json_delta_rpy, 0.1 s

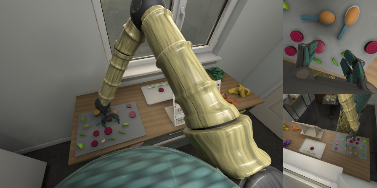R 541 93 91, 0 -1 -100, 15 -99 1, 80. Base. Head -15 48. Camera 127 -21 815, 65 -17 -74, -26 -97 0

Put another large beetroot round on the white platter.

{"arm": {"position": {"x": -7.0, "y": 12.9, "z": -8.4}, "rotation": {"roll": 0.2, "pitch": 0.0, "yaw": 0.6}}}
